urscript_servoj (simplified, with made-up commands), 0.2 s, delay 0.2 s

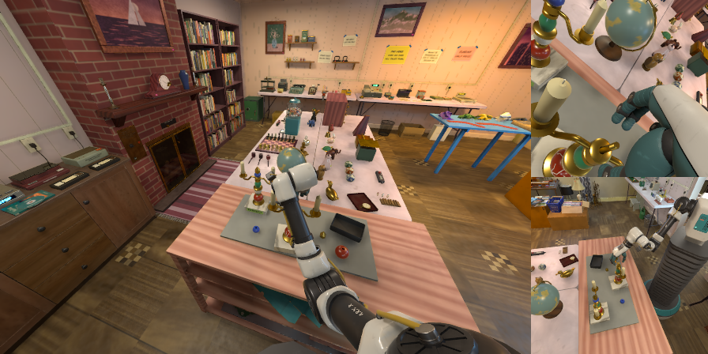R joints 28 12 104 -8 -100 28, 520 -347 1059, 0 0 -100, 83 -56 0, 49, tips 15 15 124, 24 79 125, 6 79 125, -10 41 66, -22 39 59. Torso joints 436. Base. Camera 73 -37 1556, 75 -31 -58, -38 -93 0
servoj([0.4961, 0.2041, 1.8117, -0.1453, -1.7449, 0.4821])
rq_move(124)
set_thumb([0.015, 0.015, 0.124])
set_index([0.024, 0.079, 0.125])
set_middle([0.006, 0.079, 0.125])
set_ring([-0.010, 0.041, 0.066])
set_little([-0.022, 0.039, 0.059])
set_torso([0.436])
set_base([0.000, 0.000, 0.0000])

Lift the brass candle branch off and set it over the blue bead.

servoj([0.4881, 0.2074, 1.8187, -0.1403, -1.7506, 0.4861])
set_middle([0.006, 0.080, 0.125])
set_ring([-0.010, 0.040, 0.065])
set_base([0.000, 0.000, -0.0003])
